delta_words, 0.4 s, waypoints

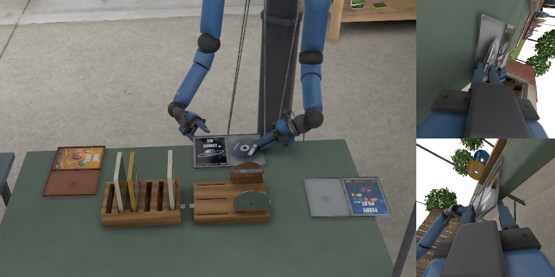R -53 1298 1628, 50 0 -86, -53 79 -31, 52. L 176 1275 1548, -86 51 -3, -51 -86 -2, 14. Base. Camera 1303, -1 63 78, 100 2 0

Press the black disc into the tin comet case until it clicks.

R up 1 away 1 tipaway 0 L right 13 up 10 near 2 tipright 4 B500500500
